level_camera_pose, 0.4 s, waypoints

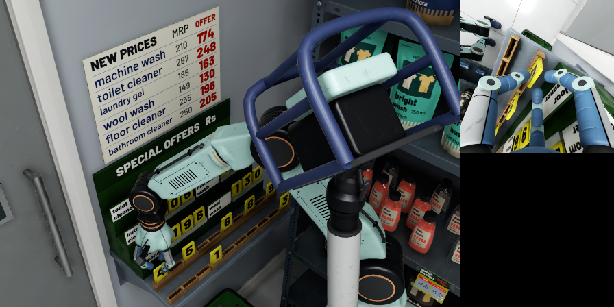R -187 1006 791, 0 100 -1, -72 1 69, 26, tips 0 -21 147, 18 11 146, -18 11 147. Base. Camera 1954, 0 63 78, 100 0 0
R453752448500600499428501569026t500500500i500500500m500500500 B500500500

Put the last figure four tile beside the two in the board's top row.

R453755448500600499428500569012t500509500i495497500m506496500
